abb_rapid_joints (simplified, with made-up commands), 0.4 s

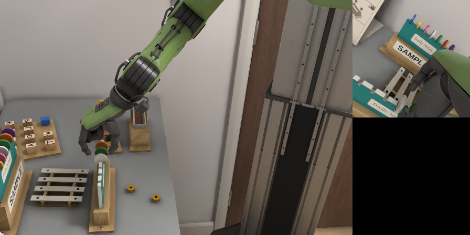R joints -9 35 97 -73 70, 405 -440 159, 0 1 -100, 50 -86 -1, 25, tips 16 19 124, 15 74 125, 6 43 66, -10 42 58. Torso joints 930. Base. Camera 1094 18 787, -78 -30 -54, -38 92 5
MoveAbsJ [-8.7,34.6,97.3,-72.5,70.3], v10, fine, tool0;
g_MoveTo 25.0;
Set_thumb [15.7,18.8,124.0];
Set_index [15.5,74.3,125.3];
Set_middle [6.4,43.3,65.8];
Set_ring [-10.0,41.7,58.4];
Set_torso [930.1];
Set_base [0.0,0.0,0.0];

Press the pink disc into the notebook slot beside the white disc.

MoveAbsJ [-23.7,44.6,103.5,-66.8,80.8], v200, fine, tool0;
g_MoveTo 35.1;
Set_thumb [14.7,12.0,124.0];
Set_index [14.6,81.0,125.3];
Set_middle [6.4,43.2,73.3];
Set_ring [-10.0,40.2,65.1];
Set_base [-0.1,0.0,0.0];
